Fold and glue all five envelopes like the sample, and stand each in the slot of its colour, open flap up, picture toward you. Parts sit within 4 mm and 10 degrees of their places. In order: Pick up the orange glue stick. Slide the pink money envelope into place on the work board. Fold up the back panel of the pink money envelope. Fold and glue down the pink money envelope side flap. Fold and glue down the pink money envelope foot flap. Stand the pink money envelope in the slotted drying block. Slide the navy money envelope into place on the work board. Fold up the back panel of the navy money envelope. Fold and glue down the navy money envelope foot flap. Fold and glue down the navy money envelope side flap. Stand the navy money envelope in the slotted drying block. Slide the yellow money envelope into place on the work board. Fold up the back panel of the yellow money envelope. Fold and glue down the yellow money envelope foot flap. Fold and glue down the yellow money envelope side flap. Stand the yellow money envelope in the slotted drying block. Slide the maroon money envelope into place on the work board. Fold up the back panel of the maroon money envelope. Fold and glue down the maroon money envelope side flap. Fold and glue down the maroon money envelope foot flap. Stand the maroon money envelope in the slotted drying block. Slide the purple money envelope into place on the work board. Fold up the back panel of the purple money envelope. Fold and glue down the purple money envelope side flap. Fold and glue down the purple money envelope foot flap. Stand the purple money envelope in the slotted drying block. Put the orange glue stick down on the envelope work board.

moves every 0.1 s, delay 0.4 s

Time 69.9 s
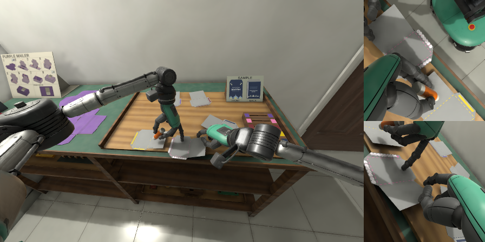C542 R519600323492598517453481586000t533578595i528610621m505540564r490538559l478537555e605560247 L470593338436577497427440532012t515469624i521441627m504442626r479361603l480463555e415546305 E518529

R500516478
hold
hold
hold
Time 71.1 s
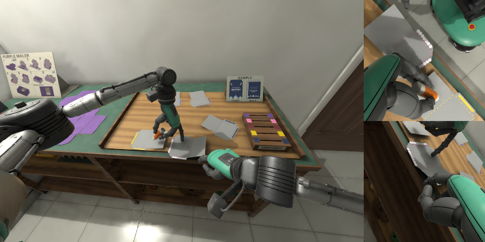C542 R518603300500600507454494589000t533578595i528610621m505540564r490538559l478537555e609561242 L470593338436577497427440532012t515469624i521441627m504442626r479360603l480463555e415545305 E518529

R522501531499496502500
R517500532499496501500
R513500533500496501500
R509500534501496500500
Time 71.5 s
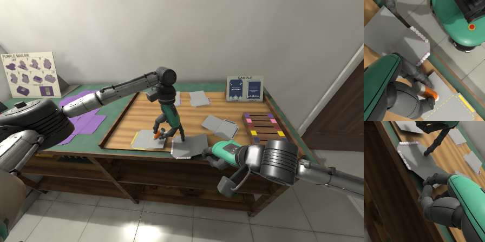C542 R524603309498600506451493587000t533578595i529609622m505540564r490538559l478537555e610558241 L470593338436577497427440533012t515469624i521441627m504442626r478358600l480463555e415545305 E518529

R506501534501496500500
R501500534500497500500i501502499
R497500534500498500500
R492500533e481497523
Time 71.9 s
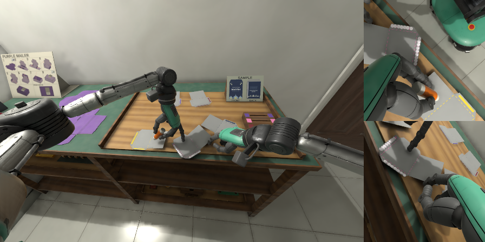C542 R531603322496600505446493584000t533578595i528609622m505540564r490538559l478537555e610555242 L470593337436577497427440533012t515469624i521441627m504442626r478358600l480463555e415545305 E518529

R488500531501499500500
R484499529
R483500525
R488500515
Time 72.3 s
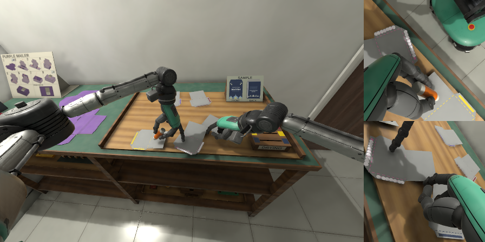C542 R531603337495600505442494581000t533578595i529610621m505540564r490538559l478537555e604555251 L470593337436577497427440533012t515469624i521441627m504442626r479358600l480463555e415545305 E518529

hold
R500500501
hold
R500500500i499500500
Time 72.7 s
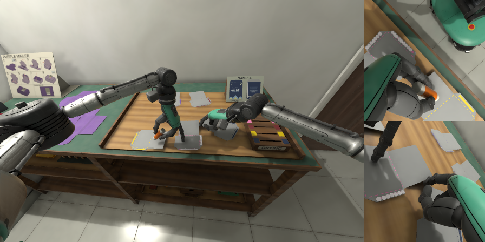C542 R524603348495600505441493581000t533578595i529610621m505540564r490538559l478537555e595555260 L470593338436577497427440533012t515469624i521441627m504442626r478359601l480463555e415545305 E518529

R500500500i500499500 L500501500
R503500504499499502500i500499500 L500493500
R505499509498497504500 L501486499501500502500
R506498511497497506500 L504489491507498501500r501501501
R504499511497497506500 L506497482513495500500
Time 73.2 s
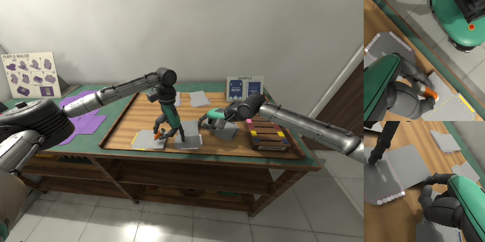C542 R524603349495600505441493581000t533578595i529611621m505540564r490538559l478537555e594555261 L470593338436577497427440533012t515469624i521441627m504442626r479358600l480463555e415545305 E518529

R502499513498497506500 L507501477516494499500
R500500514498496506500 L508502477517495498500e484496492
R500501514498496506500 L508502478517495498500
R497502512497497506500 L507503479516495498500
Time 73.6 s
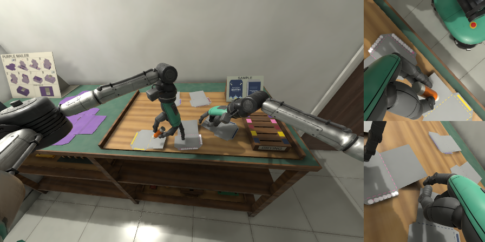C542 R526603352489599502439492579000t533578595i529610621m505540564r490538559l478537555e592556262 L471590335435576501427437527012t515469624i521441627m504442626r478359601l480463555e414544304 E518529

R493503509497497506500 L504507486510497499500
R489504506498497506500 L501512494
R486506504498497506500 L500514499
R485506501498497505500 L500513500
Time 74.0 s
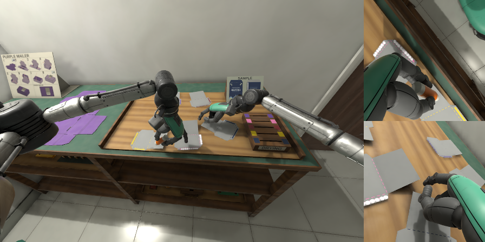C542 R525603358480598497435489575000t533578595i529610621m505540564r490538559l478537555e587558265 L474591326436575515424435505012t515469624i521441627m504442626r479359602l480463555e408543301 E518529

R490504495499498503500 L500508500
R497502490
R501499489e515500494 Lr500498498
R501495490e515498495
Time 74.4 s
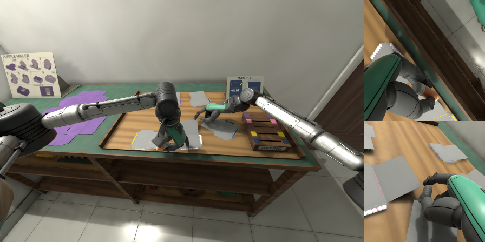C542 R520605360471595492433486573000t533578595i529610621m505540564r490538559l478537555e579560268 L475595324436575518424435500012t515469624i521441627m504442626r479360602l480463555e407545300 E518529

R500489489e515497494
R500486486499499501500i500499501e516497493 Lr500497497
R501485483 Lr500496496
R501486481
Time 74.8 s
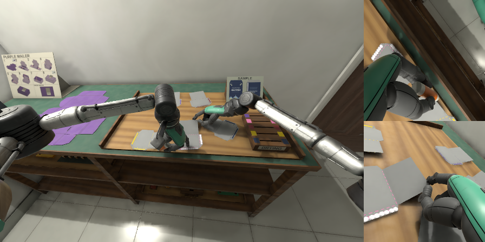C542 R518605356470595492432485572000t533578595i529610621m505540564r490538559l478537555e581561267 L475596324438576519422437499012t515469624i521441627m504442626r479361603l480463555e406545300 E518529

R500489479
R500493476
R500499474
R501502475
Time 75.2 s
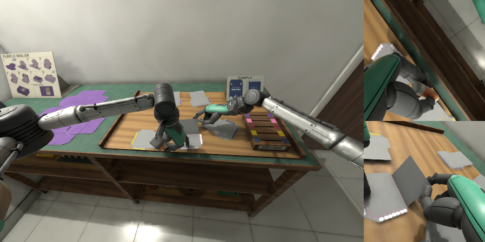C542 R518599349469595491432485572000t533578595i529610621m505540564r490538559l478537555e588559264 L475596324438577519422437499012t515469624i521441627m504442626r479361603l480463555e405545300 E518529

R501502485
R500501495
hold
hold
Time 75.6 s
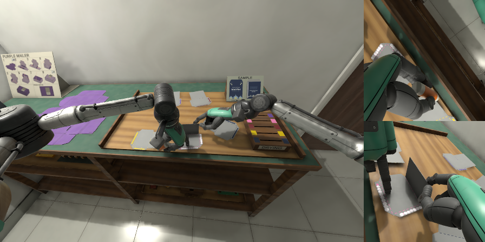C542 R518597339470595491432485572000t533578595i529610622m505540564r490538559l478537555e596559258 L475596324438576519422437499012t515469624i521441627m504442626r479360602l480463555e405545300 E518529

hold
hold
R501500502
hold
R501500502
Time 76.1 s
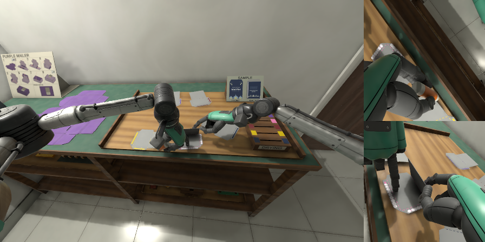C542 R518597336470595491432485572000t533578595i529610622m505540564r490538559l478537555e598560255 L475596324438576519422437499012t515469624i521441627m504442626r479360602l480463555e405545300 E518529

hold
hold
hold
R500504493
R500507487
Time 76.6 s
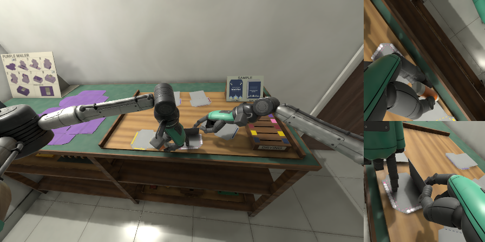C542 R519597337470595491432485572000t533578595i529610622m505540564r490538559l478537555e598560256 L475596324438576519422437499012t515469624i521441627m504442626r479360602l480463555e405545300 E518529

R501509486
R501508489 L500503500
R500506493 L499496499
R500503497 L498488496
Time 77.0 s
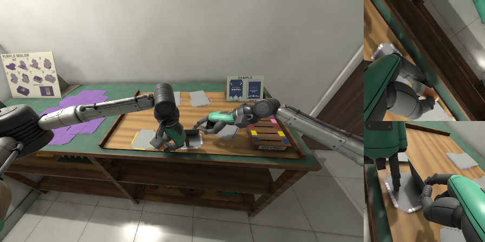C542 R519598335470595491432485572000t533578595i529610622m505540564r490538559l478537555e598560255 L475596324438576519422437499012t515469624i521441627m504442626r479360602l480463555e405545300 E518529

R501502499 L496481491
R500503497 L493480486
R500505496e502499498 L491483488
R500508495e502500497 L491488492
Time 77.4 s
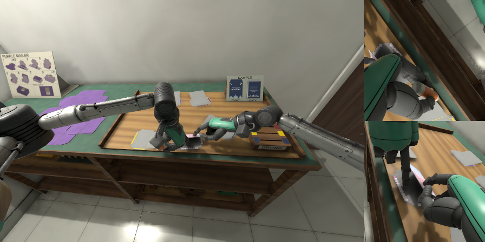C542 R519601330470595491432485572000t533578595i529610622m505540564r490538559l478537555e601561251 L474595323437576518423436500012t515469624i521441627m504442626r479357600l480463555e405545299 E518529

R500512496e501503497 L493492501495501501500
R500515496 L496495508490503501500
R500515498 L498497512488503501500
R500513499 L498497512488503501500e508497505
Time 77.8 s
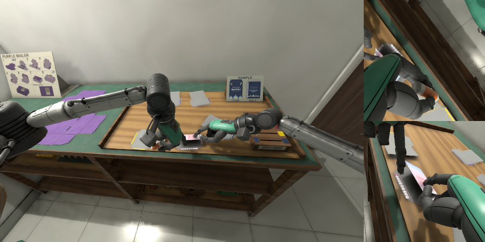C542 R519603329470595491432485572000t533578595i529610622m505540564r490538559l478537555e601562251 L471587319436575518424435500012t515469624i521441627m504442626r479357599l480463555e403543299 E518529

R500508499 L497497512488504501500
R500504499 L497497511488504501500
hold
L500499503
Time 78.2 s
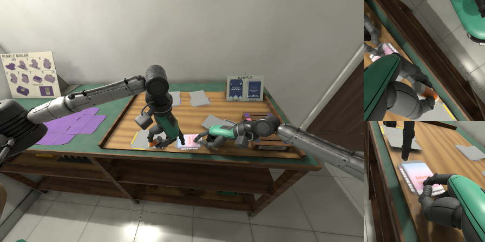C542 R519608328470595491432485572000t533578595i529610621m505540564r490538559l478537555e601563249 L470585322436576510425435511012t515469624i521441627m504442626r479357599l480463555e404542299 E518529

Ri499498501 L500499501500500500500
Ri498497501
R499503498 L500501501499500500500
R498503490 L501504506497501501500
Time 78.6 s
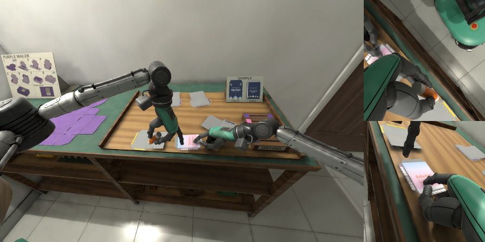C542 R519610328469595492432484572000t533578595i530611621m505540564r490538559l478537555e601564249 L469585325435576503426437523012t515469624i521441627m504442626r479357599l480463555e407542301 E518529

R497503482i499497501 L503507512494502501500
R497502478i499495502 L504508515493502501500
R497502478 L505509514493502501500
R498502485i500493502 L504513509495502500500
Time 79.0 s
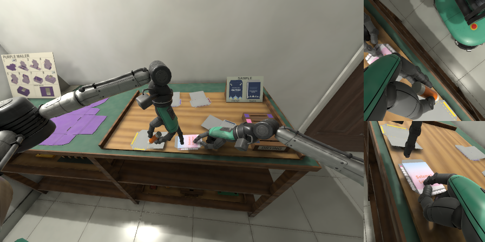C542 R519610328469595492432484572000t533578595i529611621m505540564r490538559l478537555e601565249 L469585326435576502426437524012t515469624i521441627m504442626r479357599l480463555e407542301 E518529

Ri500493502 L502516503
L500516500
R500501499i499494502 L500513500
R499494499i499493503 L500507500
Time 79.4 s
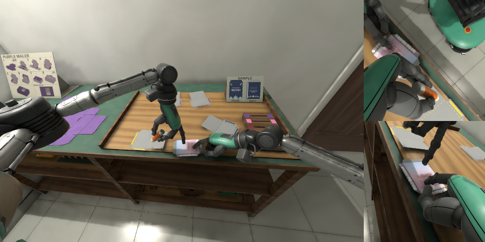C542 R517610320469595492433484572000t533578595i528613620m505540564r490538559l478537555e605565245 L471588331434575496428439532012t515469624i521441627m504442626r479357599l480463555e413544304 E518529

R498488498499501499500 L500506499
R494488493504505497500i500497502 Lr498499499
R490492487509510495500i501503499 Lr498502502
R487496482511512494500i501505498 Lr497504505
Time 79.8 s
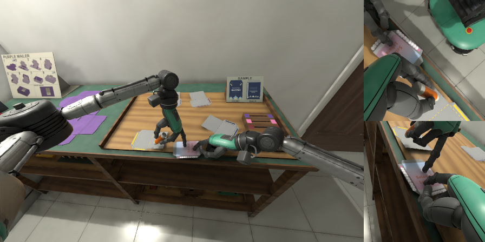C542 R517609319469595492432484572000t533578595i528610621m505540564r490538559l478537555e605565244 L471593332436577496427440533012t515469624i521441627m504442626r481357600l480463555e414546305 E518529

R486498481511512494500e501509493 Lr497506506
R486500483512512494500 Lr498506506
R486503484512513494500
R486504484512513494500
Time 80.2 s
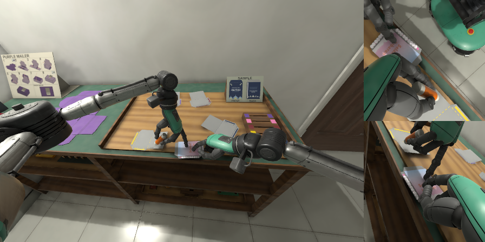C542 R514605316474596502439481577000t533578595i528606623m505540564r490538559l478537555e607563243 L472594332437578496426441533012t515469624i521441627m504442626r481354596l480463555e413546304 E518529

R486504484512513494500
R486505485512513493500
R487505486512512494500
R492503491508508496500
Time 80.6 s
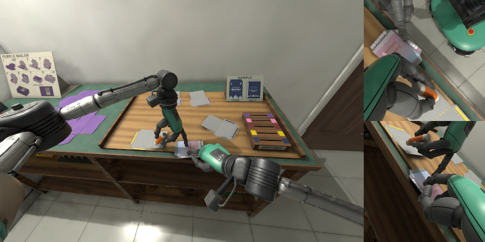C542 R509606309485596523452473583000t533578595i529610621m505540564r490538559l478537555e605569239 L472593331437578497426442533012t515469624i521441627m504442626r480355597l480463555e413546304 E518529

hold
hold
hold
hold
